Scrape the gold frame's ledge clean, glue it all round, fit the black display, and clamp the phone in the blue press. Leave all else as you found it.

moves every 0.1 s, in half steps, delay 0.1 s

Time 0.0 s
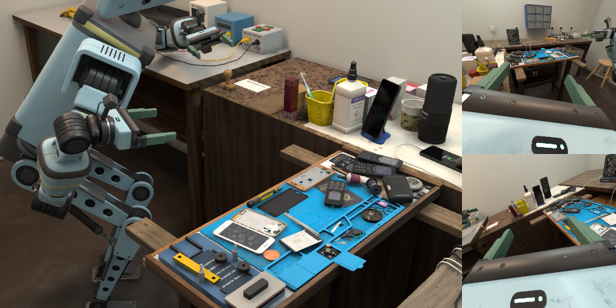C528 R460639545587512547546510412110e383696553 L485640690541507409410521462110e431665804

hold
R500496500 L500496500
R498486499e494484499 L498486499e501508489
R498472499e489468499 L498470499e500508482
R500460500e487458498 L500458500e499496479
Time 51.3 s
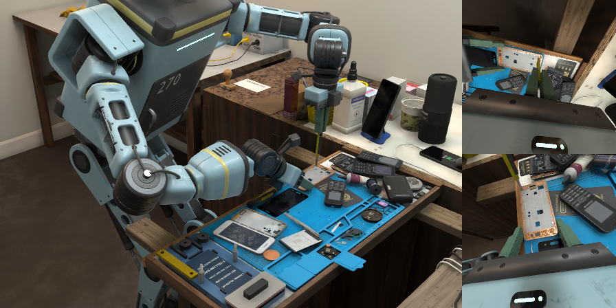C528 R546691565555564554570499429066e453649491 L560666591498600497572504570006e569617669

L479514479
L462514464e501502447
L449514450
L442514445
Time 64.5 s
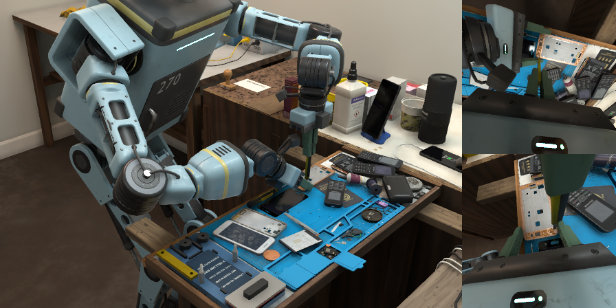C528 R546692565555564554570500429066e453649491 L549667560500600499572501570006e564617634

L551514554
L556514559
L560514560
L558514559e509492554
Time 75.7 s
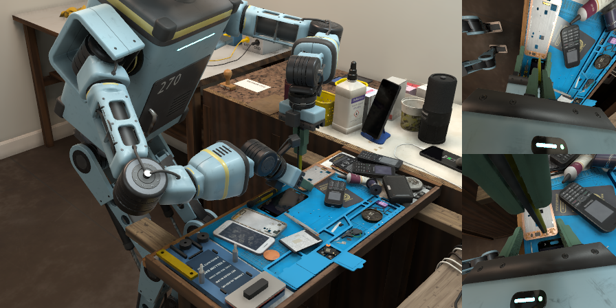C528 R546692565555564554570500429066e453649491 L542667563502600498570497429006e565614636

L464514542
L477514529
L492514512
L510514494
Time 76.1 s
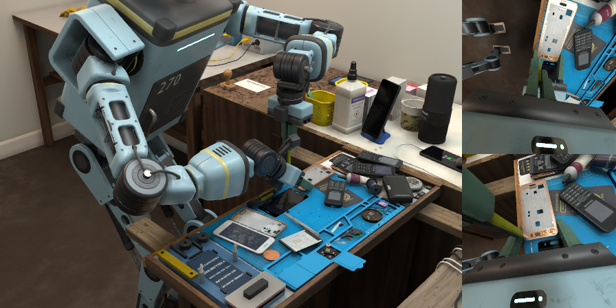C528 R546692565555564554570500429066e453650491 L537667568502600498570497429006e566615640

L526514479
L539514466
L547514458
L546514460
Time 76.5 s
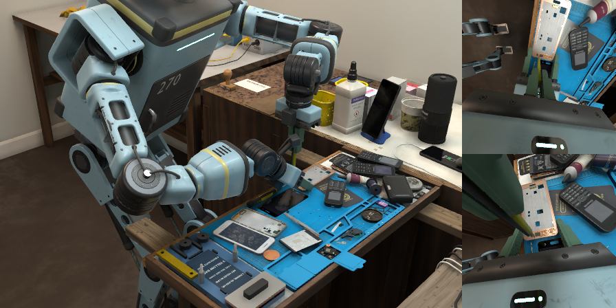C528 R546692565555564554570500429066e453649491 L541667563499600501570502429006e565615637

L542514465
L527514477
L512514495
L494514513
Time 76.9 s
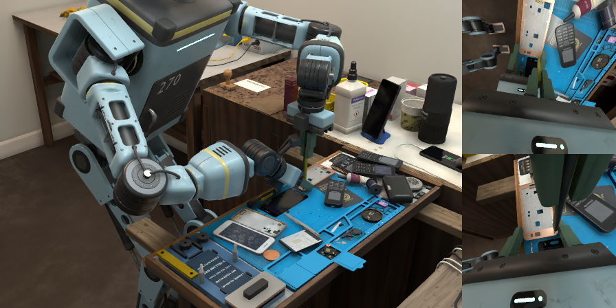C528 R546692565555564554570500429066e453649491 L547667558499600502570502429006e564615632

L480514528e508502524
L465514541
L457514548
L457514546
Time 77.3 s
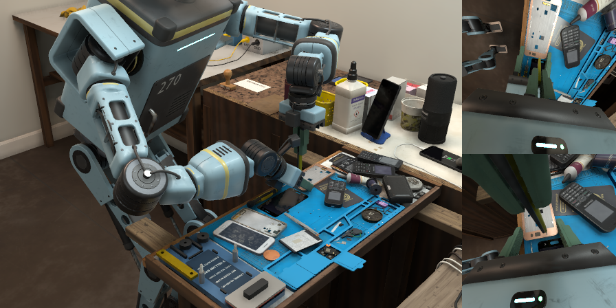C528 R546692565555564554570500429066e453649491 L542667563502600498570497429006e565614636

L464514542
L477514529
hold
L496514509
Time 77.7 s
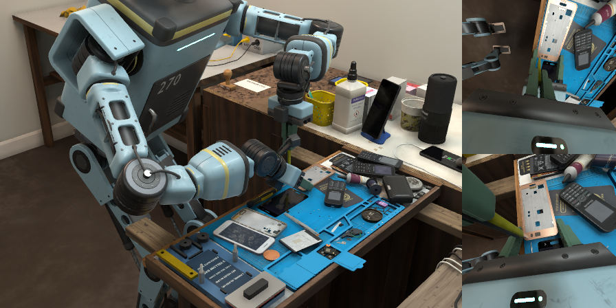C528 R546692565555564554570500429066e453649491 L537667568502600498570497429006e566615640

hold
hold
hold
L496496507
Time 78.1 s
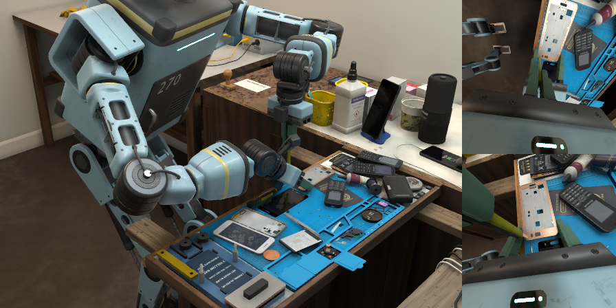C528 R546692565555564554570500429066e453649491 L536667568502600498570497429006e566615640

L497476510
L502448514503492504500
L507432526500482500500
L511444541502474501500e513466537
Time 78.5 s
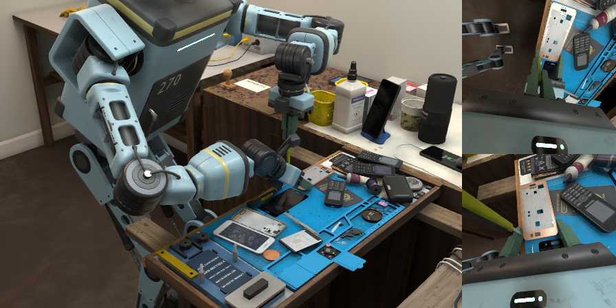C528 R546692565555564554570500429066e453650491 L537660571500600500573500432006e567613641

R501502498499500502515 L515464552500466500500
L518474564500456500500
L523474576500446500500
R502498501 L527472587502440501500
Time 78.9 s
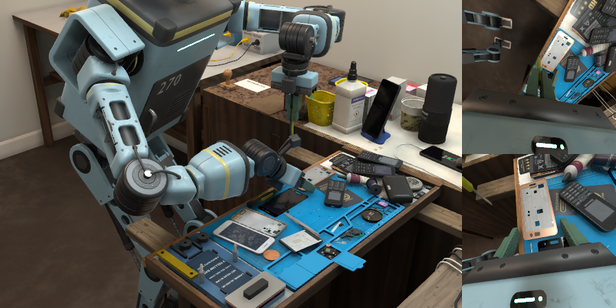C528 R546692565554565554570500429081e453649491 L540652583500600500589500455006e569608651

R500496500 L528470594500436500500
R497482496 L527468595500434500500
R494466495 L526468597502432501500e487476609
R491452491500502500500 L528468598502432501500
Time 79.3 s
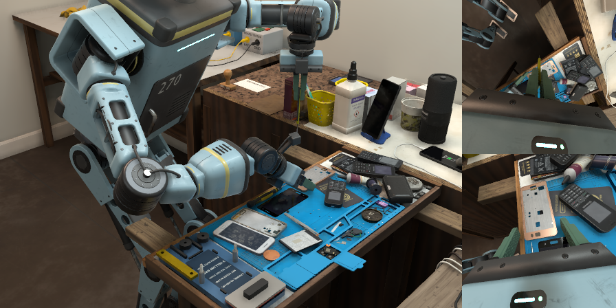C528 R546689564555564554570500429081e453649490 L546645603500600500600500502006e570605672

R494448490501504503492 L527470595500434500500
R513456495499514506500 L528472594499438502500
R535468501496526509493 L530470593499440502500
R545482509495534511500 L537472594497448505500
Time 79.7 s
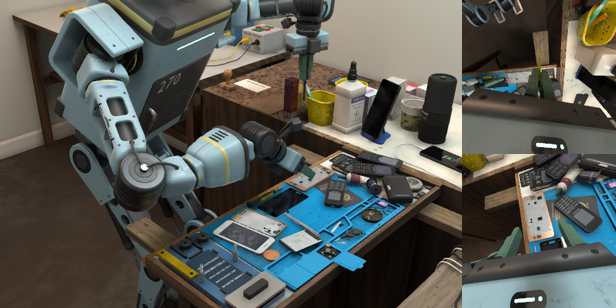C528 R547679563557566549564502424067e454645488 L552638623500600499588501548006e563601695

R549490509495536511492 L542472592495458506500
R548494510497534512500 L549474586491470509500
R547496508497534512493 L553478584490478511500
R547496508495534511500 L556480581488486512500
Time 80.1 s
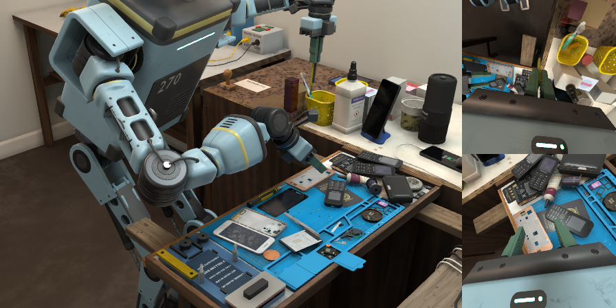C528 R557677565561573532543504410052e464647496 L561633643495600493570508571006e551600716

R547494509495534511492 L557482579486490511500
R547494509495534511500 L560494578483490512500
R545498509497534512495 L560510578481488515500
R543510508497532512500 L560526574480488514500
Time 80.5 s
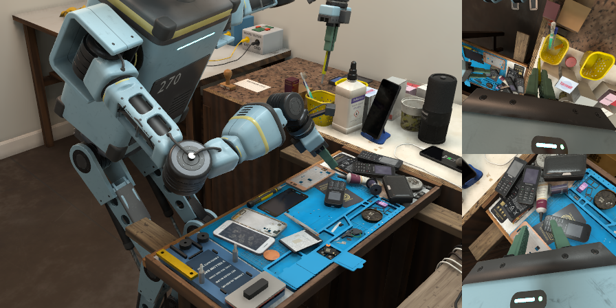C528 R567676567560579514518504402039e476647507 L574630660486597481562523575006e539600728

R540526509496526509500 L557538570478488514500
R529536505 L552548563480488514500
R515534501500504500500 L544556551482488514500
R505522498 L519566516489492508500
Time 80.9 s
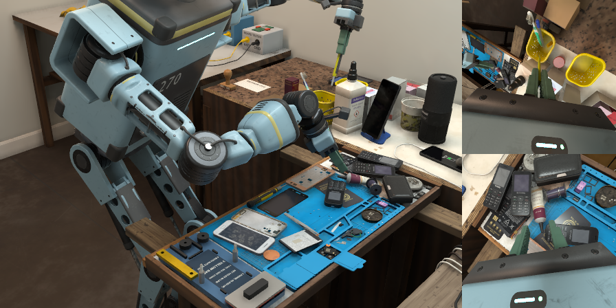C528 R574681568557582504503502400039e484647517 L586639674478591464551542575006e533600732

R500508500500500500500 L493574483
L480578468
L478576467
L483564472
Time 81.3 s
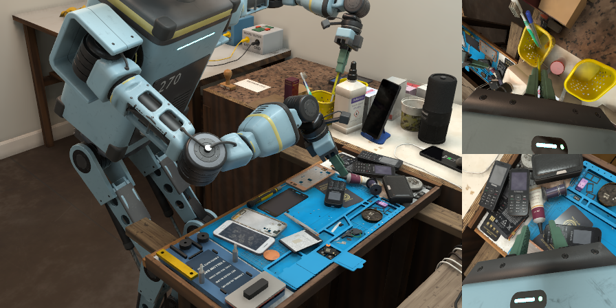C528 R574683568557582504503503400039e483648518 L585655671476589461549545575006e532601733

L485550477
L488538483
L493528488498500499513
L496514494
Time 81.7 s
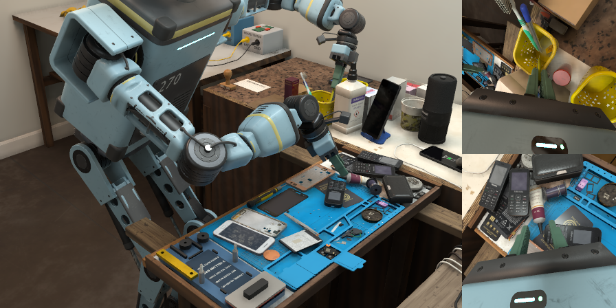C528 R574683568557582504503502400039e483648518 L582665667476589461549546575006e533602732

hold
L500500500
hold
hold
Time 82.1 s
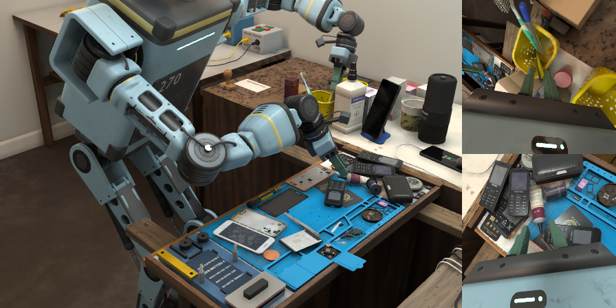C528 R574683568557582504503502400039e483648518 L581666666477589460549546574019e533603732

R509512500498500499500 L504486506
R520524501 L507472512
R524532501498500499500 L511458519
R524532501496500498500 L514448522498504499504
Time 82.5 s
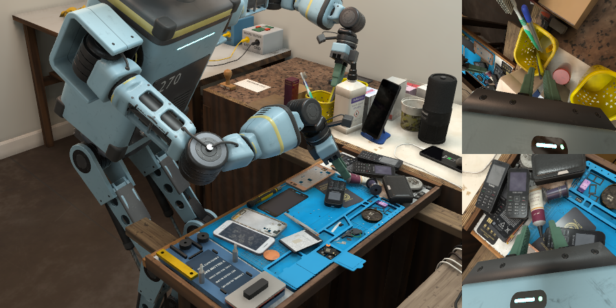C528 R577687568558582503503502400039e484648519 L582662668477589460549546574019e532602732

R520528501 L515434525495512496500
R515520501500500500497 L517424528492522494503
R507512499 L516416530489528490500
R503504499500500500497 L516414530489528490503
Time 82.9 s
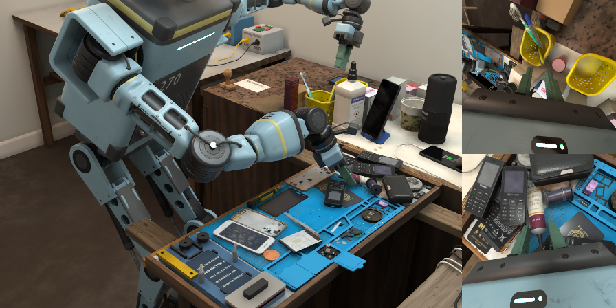C528 R581692568558582502503500400036e486649523 L586647674475588459558547566026e532601733

R500500500 L517418528489526490500
R500500500500500500497 L515428525490524493500
L511446519492518494500
R500500500500500500497 L507464512495512496500
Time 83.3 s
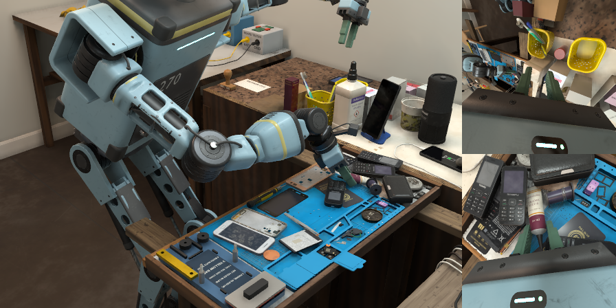C528 R581692568558582502503500400030e486649523 L589631680473586457572547550029e534600731

L504484506
R500500500500500500497 L502496501500502500500
hold
R500500500500500500497
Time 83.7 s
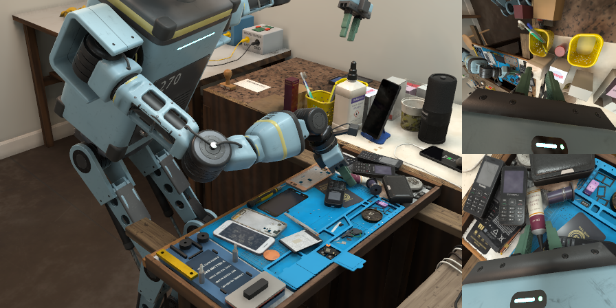C528 R581692568558582502503500400026e486649523 L590627681473586457575547547029e535600730

R500498500499502502497 L498500499498500499500
R498494499499502506497 L493496488497506496500
R497488501499500511500 L485490475495514493500
R494484499499500515497 L476482457487524489500
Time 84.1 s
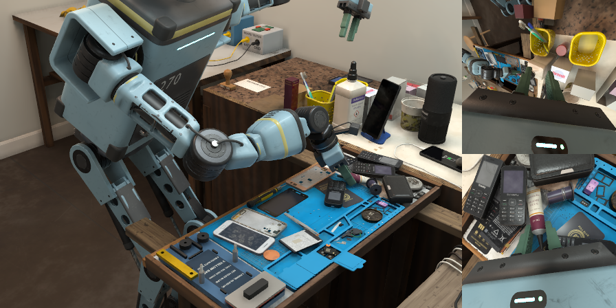C528 R581692568555583501502500400025e486648524 L589627679473586457577546544029e535600731

R489482499499500515500 L468474442483532485500
R473480500499500511500 L459468424478542481500
R458478499 L453464415476548477500
R457464497 L449462408474552476500
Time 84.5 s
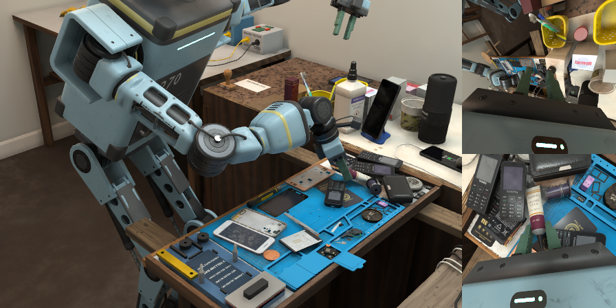C528 R577687568547588501502500400025e488645524 L582621665471583452591540515029e535600730

R466446497503498499500 L447462407474552476503
R472432498505492494497 L451466405471554473500
R472430498506486487500 L454470404469554472500e532500476
R472438498509482482500 L457478406468554469500e533498474
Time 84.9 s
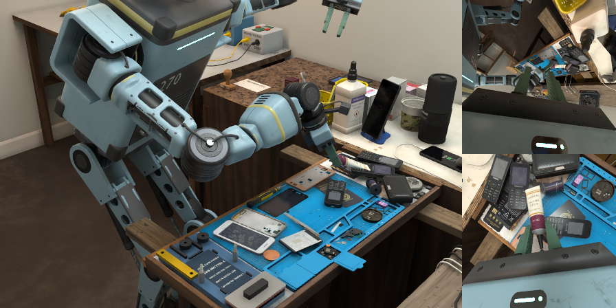C528 R569676567550586505506502400025e485644517 L571614645468579448594520471032e540601727

R471448499513478478500 L462482406465556467506
R468462498513474478500 L466490410465554467500
R468460498514474476500 L471494410464554465504
R468462498515474474500 L473500413464554465500
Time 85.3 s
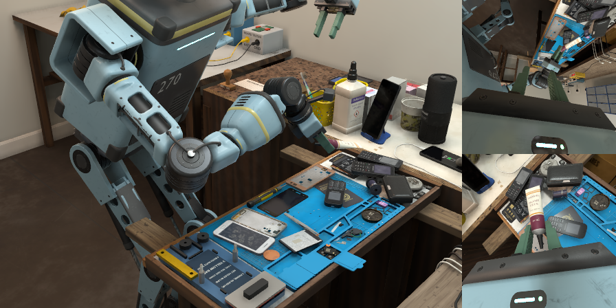C528 R563665567562576521524507403025e477645506 L562610625464574443575487435042e548601719

R467462499515472474500 L473500413462554464500
R468460498515472474500 L474506416462552464500e535516451
R466460497515474474500 L476512417462550464503e532518449
R466460497515474474500 L475518419461548461500e530526448
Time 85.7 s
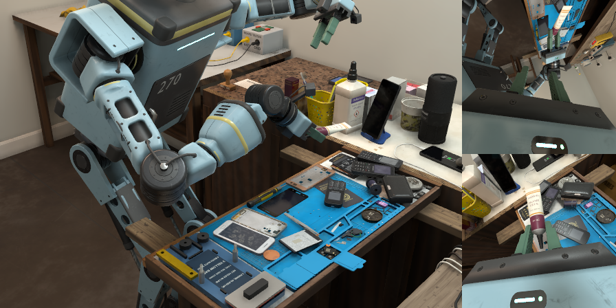C528 R556656566569560541544511411025e464647496 L557611607459568439536451421045e556605709

R466460497515472474500 L476524421461546461500e526532446
R463462498517472475500 L480530428463544462500e522536451
R463456498515472474500 L482528433462540464500e517534452
R462462497515474474500 L485530444468534469500e513534460
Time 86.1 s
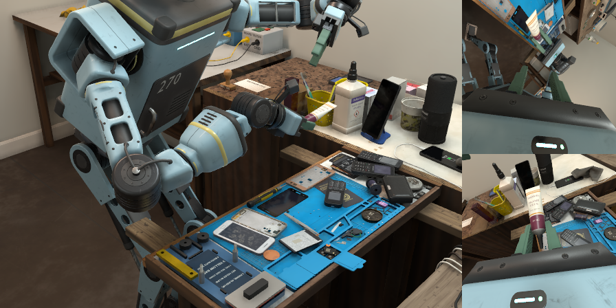C528 R548648566568541561563509423025e452646489 L552616590455562435492425434045e562611697

R463458498515474474500 L487522454474528476500e510528467
R465458499514474476500 L491516469482520482500
R472456502514476476500 L494508479488512488500
R488466512510484485500 L498504490494506495500
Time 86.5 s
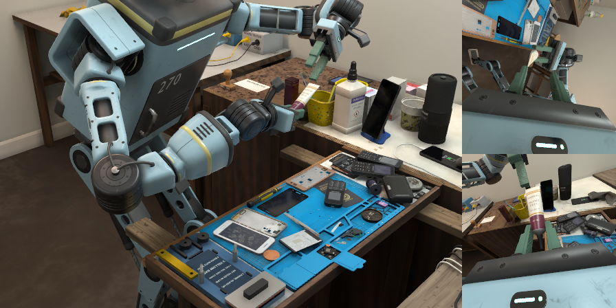C528 R540638565561522576578503437025e444643484 L549621581453558434468418452045e564617689

R502472519504492491500 L499502497
R506484516
hold
hold
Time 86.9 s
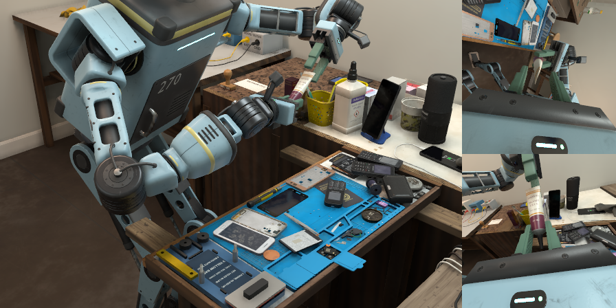C528 R540634568558516580581500442025e445645485 L549621581452557433467418454045e565618688

R500498500
Re502492496 L500502500
L492508494
L483518485
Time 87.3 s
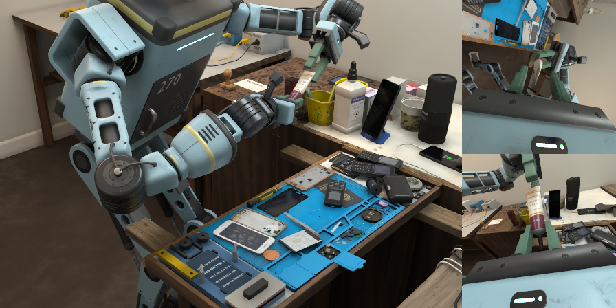C528 R540633568558516580581500442025e445644485 L549621581452557433467418454045e565618688

L476524477
L474528472498498499500
L473530469
L474530467
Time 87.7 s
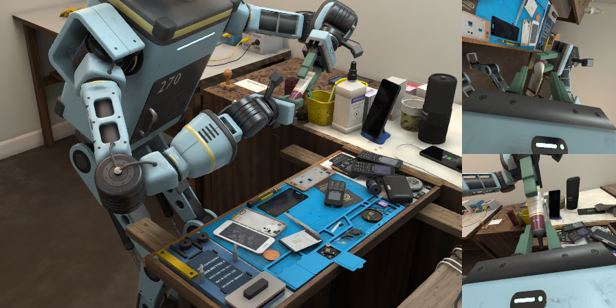C528 R540634568558516580581500442025e445644485 L543627575453557433467418454045e565621685

L478526467
L482524473
L487516480
L491512487
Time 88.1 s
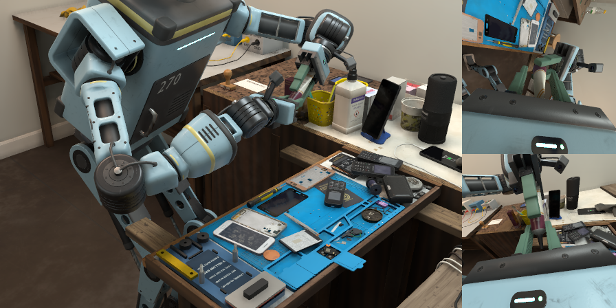C528 R540634568558516580581500442025e445644485 L539632569453557432467418454045e565624680

L495508493
L495506496
hold
hold
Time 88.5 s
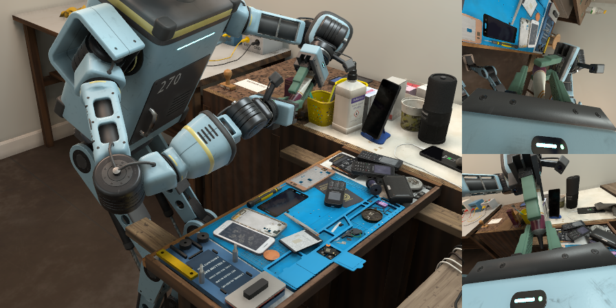C528 R540634567557516580581500442025e444644484 L538633568453557432467418454045e565625679

L498502499
L500500500500500500496
R502496505 L500500500
L500500500500500500496
